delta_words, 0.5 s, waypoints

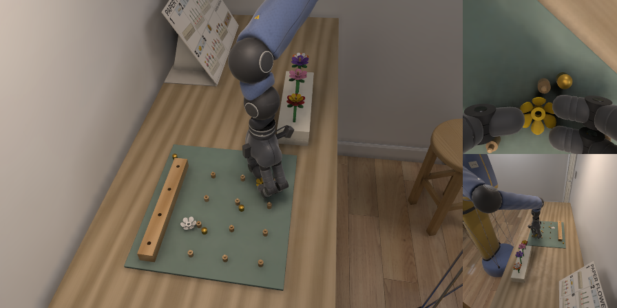R 35 795 677, 1 100 -1, 44 -1 -90, 23, tips 0 -25 159, 15 20 160, -15 19 160. Base. Camera 817, -4 71 70, 100 6 0

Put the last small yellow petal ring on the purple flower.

R up 17 close 15t500502499i500498499m500498499
